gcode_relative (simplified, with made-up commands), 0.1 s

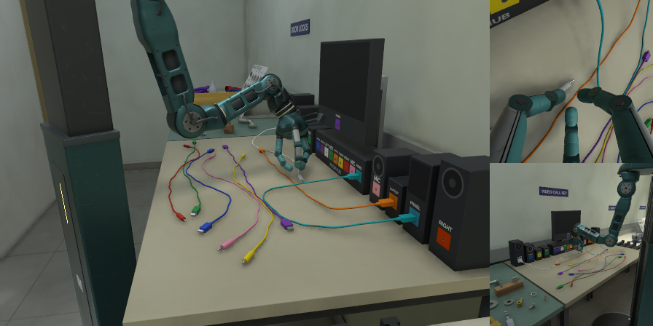R 398 -174 892, -31 -48 -82, -95 13 28, 20, tips 0 -18 152, 16 9 153, -16 9 153. Base. Camera -306 -850 1210, 58 75 -30, 79 -62 -3

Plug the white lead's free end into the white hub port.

G91 G1 X0.9 Y0.1 Z0.1 A3.2 B-2.5 C0.2 S20.2
